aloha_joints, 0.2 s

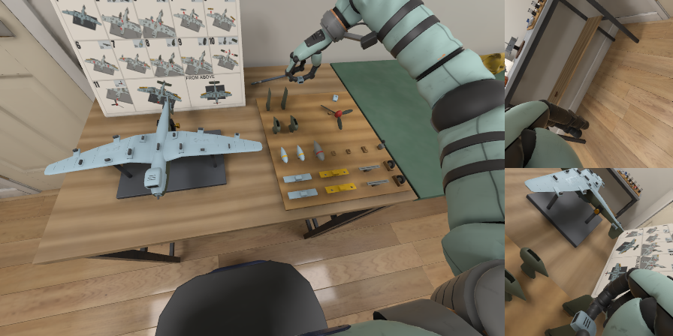R joints 87 60 -47 68 144 -106 -25, 619 -229 932, 0 -4 -100, 6 100 -4, 5, tips 14 26 90, 15 50 92, 5 38 53. L joints -66 55 56 142 78 -105 122, 146 555 814, -21 -1 -98, -15 -99 4, 81, tips 13 10 103, 18 -89 104, 3 -90 105. Torso joints 136. Base. Camera 210 -14 1224, 48 -13 -87, -18 -98 5
[-1.159, 0.968, 0.981, 2.479, 1.354, -1.828, 2.123, 1.00, 0.013, 0.010, 0.103, 0.018, -0.089, 0.104, 0.003, -0.090, 0.105, 1.518, 1.040, -0.818, 1.186, 2.512, -1.847, -0.431, 0.06, 0.014, 0.026, 0.090, 0.015, 0.050, 0.092, 0.005, 0.038, 0.053, 0.136, 0.000, 0.000, 0.000]

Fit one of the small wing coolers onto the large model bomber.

[-1.159, 0.968, 0.980, 2.478, 1.354, -1.827, 2.123, 1.00, 0.013, 0.010, 0.103, 0.018, -0.089, 0.104, 0.003, -0.090, 0.105, 1.568, 1.030, -0.882, 1.338, 2.471, -1.770, -0.304, 0.00, 0.015, 0.030, 0.088, 0.016, 0.045, 0.090, 0.005, 0.037, 0.053, 0.136, 0.000, 0.000, 0.000]
